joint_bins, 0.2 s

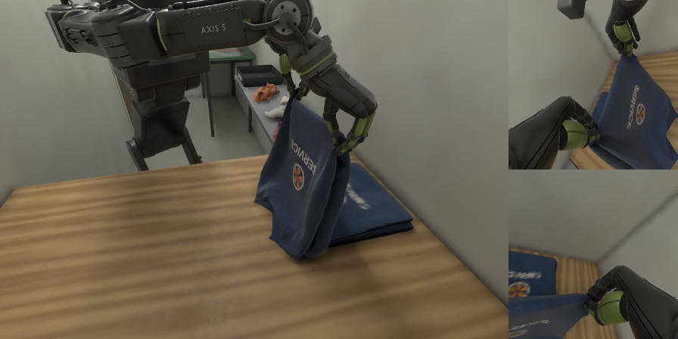R joints 93 -1 -78 35 78 -60 7, 702 22 313, 4 3 -100, 88 48 5, 0, tips 19 42 123, 23 57 127, 8 49 127, -12 47 121, -28 50 109. L joints 116 32 -107 114 69 -88 104, 496 127 316, 5 2 -100, -92 -38 -6, 0, tips 14 -47 124, 16 -62 127, 4 -59 126, -12 -48 120, -28 -53 109. Torso joints 459. Base. Camera 876 -352 547, -58 53 -62, 67 74 2

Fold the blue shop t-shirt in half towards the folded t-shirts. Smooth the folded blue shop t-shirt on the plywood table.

125 118 125 111 132 135 120 0 128 128 128 128 128 128 128 128 128 128 128 128 128 128 128 124 131 123 129 121 133 129 0 128 128 128 128 128 128 128 128 128 128 128 128 128 128 128 134 128 128 128
